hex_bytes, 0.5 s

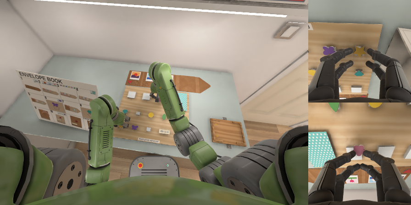R 31 623 408, 3 98 18, -99 0 14, 16, tips 18 -16 147, 18 16 147, -18 7 144, -18 -6 144. L -188 648 237, 1 99 11, -99 -1 14, 33, tips 18 25 147, 18 -24 146, -18 -24 146, -18 25 146. Base. Head 0 60. Camera 686, 0 87 50, 100 0 0

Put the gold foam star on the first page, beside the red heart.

2836F7948800800800FCF800800800800800800800800800800800800800800800800800800BC7800800800800800800800800800800800800800800800800800
